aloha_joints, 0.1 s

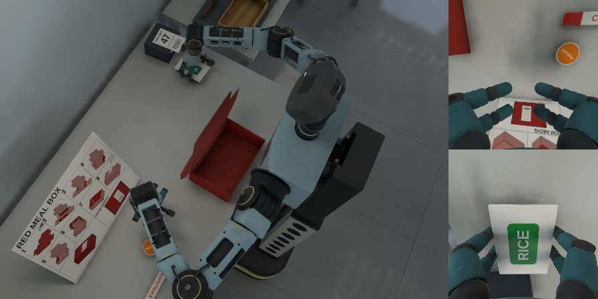R joints 50 37 -58 70 59 -84 -62, 543 -273 42, 0 0 -100, 4 100 0, 77, tips 19 -46 131, 19 47 132, -19 47 132, -19 -47 132. L joints 30 82 -47 122 80 -76 -51, 371 315 130, 0 -11 -99, -2 99 -11, 28, tips 19 22 109, 19 -22 109, -19 -22 109, -19 23 109. Torso joints 741. Base. Camera 123 608 1594, 8 -38 -92, -88 -47 11
[0.528, 1.429, -0.814, 2.134, 1.400, -1.326, -0.893, 0.25, 0.019, 0.022, 0.109, 0.019, -0.022, 0.109, -0.019, -0.022, 0.109, -0.019, 0.023, 0.109, 0.867, 0.642, -1.004, 1.217, 1.026, -1.462, -1.088, 0.69, 0.019, -0.046, 0.131, 0.019, 0.047, 0.132, -0.019, 0.047, 0.132, -0.019, -0.047, 0.132, 0.741, 0.000, 0.000, 0.000]

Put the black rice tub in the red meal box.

[0.527, 1.431, -0.814, 2.136, 1.400, -1.325, -0.892, 0.25, 0.019, 0.022, 0.109, 0.019, -0.022, 0.109, -0.019, -0.022, 0.109, -0.019, 0.023, 0.109, 0.822, 0.734, -0.985, 1.398, 1.043, -1.504, -1.013, 0.56, 0.019, -0.038, 0.131, 0.019, 0.032, 0.131, -0.019, 0.031, 0.131, -0.019, -0.031, 0.131, 0.741, 0.000, 0.000, 0.000]
